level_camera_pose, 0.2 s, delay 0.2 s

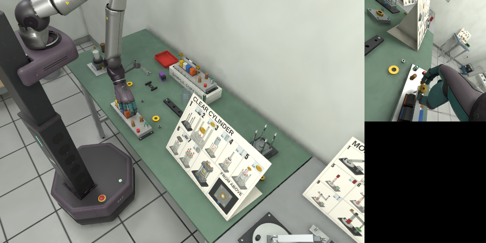R -246 919 887, 1 100 -3, 45 -3 -89, 35, tips 14 22 124, 24 72 126, 6 72 125, -10 40 65, -21 39 59. Base. Camera 1009, 0 75 66, 100 0 0
R439730472501600497545497411035t500500500i500500500m500500500r500500500l500500500 B500500500

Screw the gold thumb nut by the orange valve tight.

R438730472502600499599498484035r500500501l500501499
